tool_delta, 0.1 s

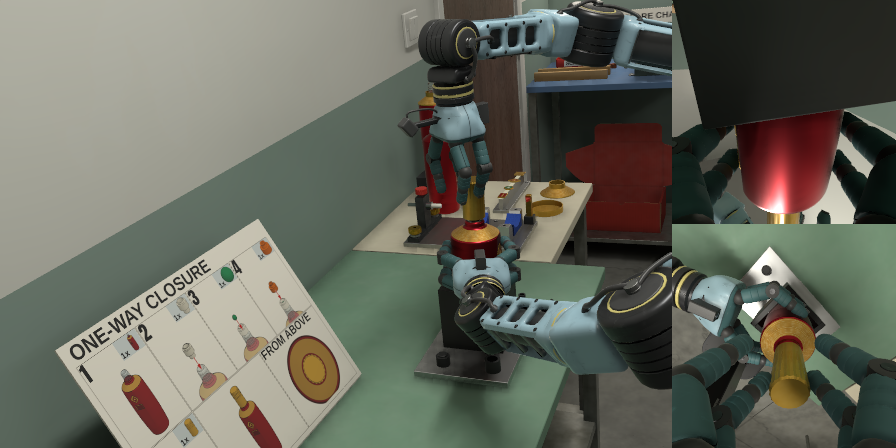R 141 392 1139, 0 100 0, -35 0 94, 48, tips 19 -32 131, 19 32 131, -19 27 135, -19 -18 133. L 157 511 1146, 10 0 99, -99 -1 10, 74, tips 18 47 131, 19 -44 131, -19 -44 131, -19 45 131. Base. Camera 673, -5 35 94, 99 14 0

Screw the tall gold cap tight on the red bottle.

R497510501500500565499t500500500i500500500m500491499r500510497 L500496498500500499485t500471496i500539492m500541490r500458491 B500500500
